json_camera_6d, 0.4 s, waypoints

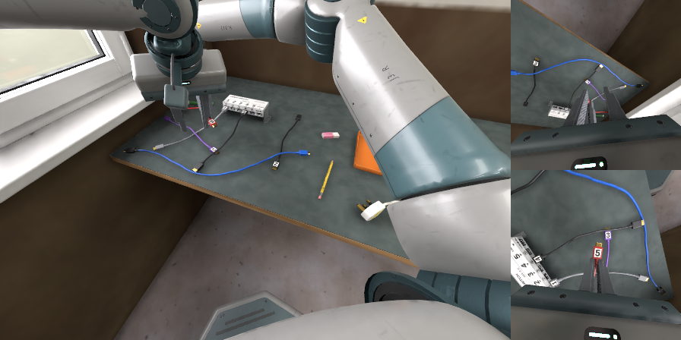R -161 -177 641, 0 66 75, -81 44 -39, 7. L -140 -108 429, -18 30 94, -94 22 -25, 38. Camera 1252, 0 -67 -75
{"right": {"position": [-0.161, -0.177, 0.641], "rotation": [0.585, 0.608, -0.537, -0.811, 0.437, -0.389], "gripper": 0.007}, "left": {"position": [-0.140, -0.108, 0.429], "rotation": [0.277, 0.931, -0.240, -0.944, 0.216, -0.249], "gripper": 0.038}}

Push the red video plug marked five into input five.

{"right": {"position": [-0.153, -0.264, 0.542], "rotation": [0.569, 0.604, -0.559, -0.822, 0.424, -0.380], "gripper": 0.000}, "left": {"position": [-0.093, -0.160, 0.433], "rotation": [0.151, 0.904, 0.400, -0.916, 0.279, -0.287], "gripper": 0.038}}
